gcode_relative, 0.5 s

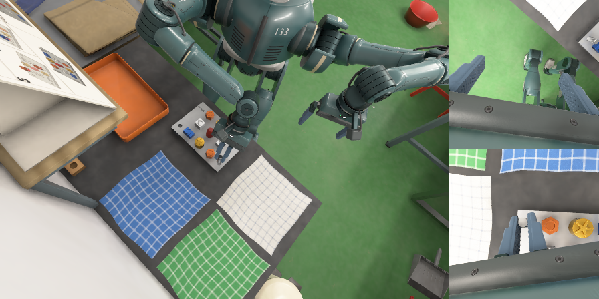R 501 26 91, 50 -8 -87, -15 -99 0, 13. L 356 270 237, 0 0 -100, 0 -100 0, 110. Base. Camera 769 12 800, -39 2 -92, -33 93 16

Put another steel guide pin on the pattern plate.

T1 G91 G1 X-1.6 Y3.0 Z-18.2 A0.0 B0.0 C0.5 S0.0
